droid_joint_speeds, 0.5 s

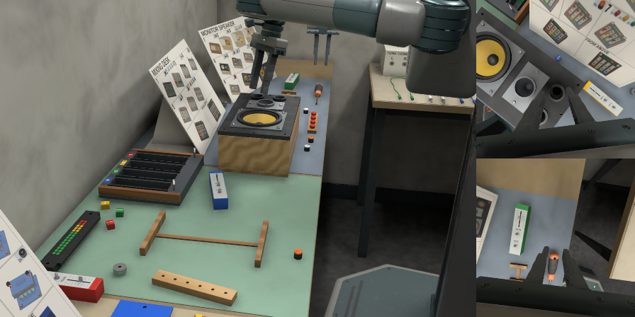R joints 101 81 -116 85 -87 75 84, 502 -672 893, 0 0 -100, -99 -17 0, 32. L joints 95 -3 -103 86 87 -89 -36, 581 -93 940, 14 20 -97, 82 -58 0, 49. Torso joints 721. Base. Camera 76 1471 1451, 31 -85 -42, -94 -35 1

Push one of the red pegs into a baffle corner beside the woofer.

[0.00, 0.00, 0.00, 0.00, 0.00, 0.00, 0.00, 0.76, -0.06, -0.09, 0.14, 0.36, 0.09, 0.11, 0.47, 0.72, 0.000, 0.000, 0.000, 0.000]
